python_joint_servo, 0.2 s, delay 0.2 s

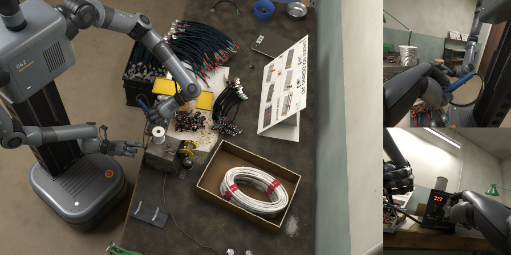R joints 4 2 -72 61 61 57 -25, 404 148 789, 68 59 -44, 58 -6 81, 0, tips 35 77 94, 30 110 120, 6 40 64, -13 37 60. L joints 10 53 -28 74 120 -95 -65, 326 292 845, -66 -38 -65, -31 92 -23, 10, tips 16 -35 122, 25 -61 124, 6 -62 124, -14 -64 120. Torso joints 767. Base. Camera 1079 -409 2322, -32 44 -84, 76 64 4
right.servo_j([0.075, 0.030, -1.258, 1.062, 1.072, 0.998, -0.428])
right.gripper.move(0.000)
right.move_thumb(0.035, 0.077, 0.094)
right.move_index(0.030, 0.110, 0.120)
right.move_middle(0.006, 0.040, 0.064)
right.move_ring(-0.013, 0.037, 0.060)
left.servo_j([0.169, 0.919, -0.485, 1.291, 2.095, -1.653, -1.134])
left.gripper.move(0.010)
left.move_thumb(0.016, -0.035, 0.122)
left.move_index(0.025, -0.061, 0.124)
left.move_middle(0.006, -0.062, 0.124)
left.move_ring(-0.014, -0.064, 0.120)
torso.move(0.767)
base.move(0.000, 0.000, 0.000)

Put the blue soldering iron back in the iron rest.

right.move_thumb(0.035, 0.077, 0.095)
right.move_index(0.030, 0.110, 0.121)
right.move_middle(0.006, 0.041, 0.065)
left.servo_j([0.147, 0.941, -0.472, 1.350, 2.108, -1.640, -1.103])
left.gripper.move(0.000)
left.move_thumb(0.021, -0.065, 0.108)
left.move_index(0.024, -0.041, 0.116)
left.move_middle(0.006, -0.050, 0.119)
left.move_ring(-0.015, -0.061, 0.119)
